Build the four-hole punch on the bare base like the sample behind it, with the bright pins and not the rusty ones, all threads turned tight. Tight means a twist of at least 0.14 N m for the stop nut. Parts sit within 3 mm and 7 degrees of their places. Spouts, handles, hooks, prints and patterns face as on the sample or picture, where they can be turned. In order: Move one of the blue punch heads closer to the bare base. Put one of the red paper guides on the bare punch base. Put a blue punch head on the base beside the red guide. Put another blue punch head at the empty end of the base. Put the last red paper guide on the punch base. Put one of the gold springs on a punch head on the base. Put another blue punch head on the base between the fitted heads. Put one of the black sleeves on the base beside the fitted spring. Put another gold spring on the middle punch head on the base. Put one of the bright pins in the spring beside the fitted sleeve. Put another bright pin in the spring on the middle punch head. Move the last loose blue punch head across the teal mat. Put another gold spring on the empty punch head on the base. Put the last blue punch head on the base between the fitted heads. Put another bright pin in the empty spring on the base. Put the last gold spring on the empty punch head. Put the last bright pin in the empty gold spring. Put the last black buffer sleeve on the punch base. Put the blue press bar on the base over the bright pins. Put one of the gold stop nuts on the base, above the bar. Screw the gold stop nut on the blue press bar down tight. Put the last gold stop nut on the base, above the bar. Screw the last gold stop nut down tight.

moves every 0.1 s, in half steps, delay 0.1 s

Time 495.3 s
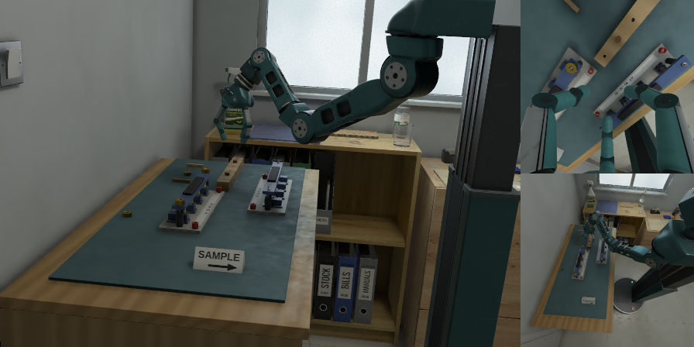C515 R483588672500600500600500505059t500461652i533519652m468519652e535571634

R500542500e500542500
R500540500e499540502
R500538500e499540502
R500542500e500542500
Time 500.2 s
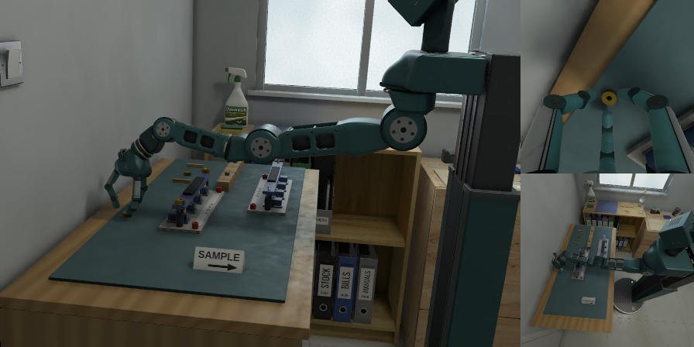C515 R411628614483598500598517499037t500473653i523513652m477513653e502575598

R502512501
R502504501
R500502500
hold
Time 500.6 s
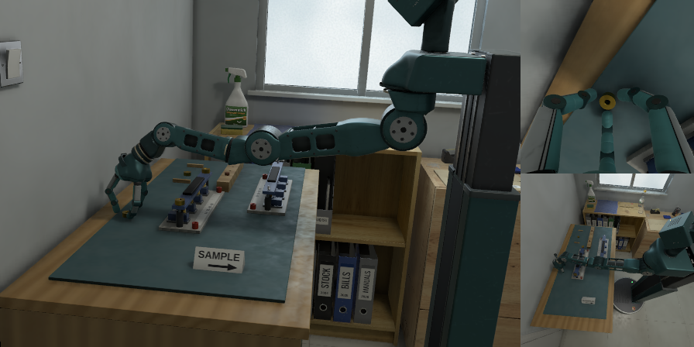C515 R411629614482598500598518499037t500473653i523513652m477513653e502576598

hold
R502500501t500503500i498499500m502499500
R504500499501500498500t500504499i496498499m504498499
R511500499502500494500t500507498i492495497m509495497
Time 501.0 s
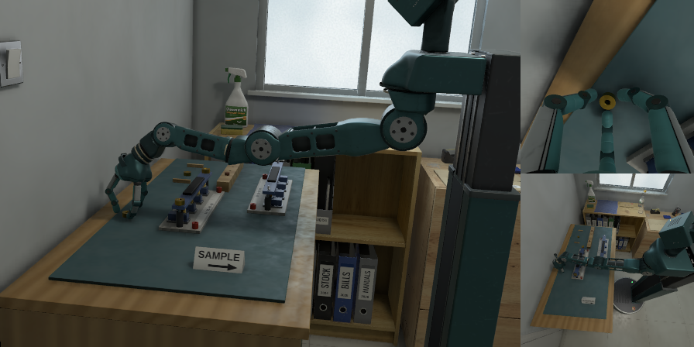C515 R411629614483599500599517499033t500475653i521512652m479512652e503577598

R517500499500500492500t500501500i499500500m501500500
R523502501499500489500
R527502500500500485500t500498501
R529502501500500485500
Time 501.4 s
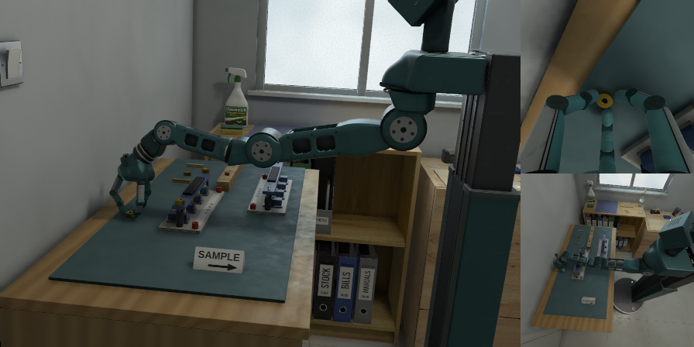C515 R416629614491600500600509499031t500476653i520512652m480511652e503578598

R525502500500500485500
R521502500500500487500
R515500498499500491500
hold
